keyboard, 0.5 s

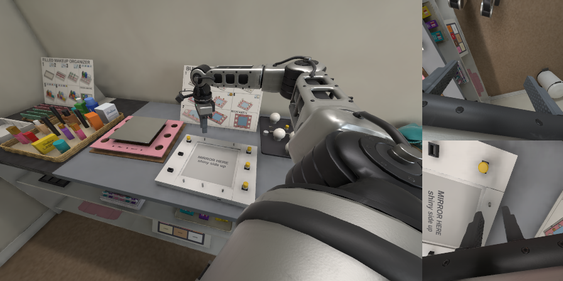R -32 340 501, -1 100 0, -25 0 97, 30. L -320 33 -62, 0 100 0, -68 0 -74, 110. Base. Head -48 39. Camera 430, 0 63 77, 100 0 0

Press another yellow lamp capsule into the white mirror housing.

R> d111 r1 w27
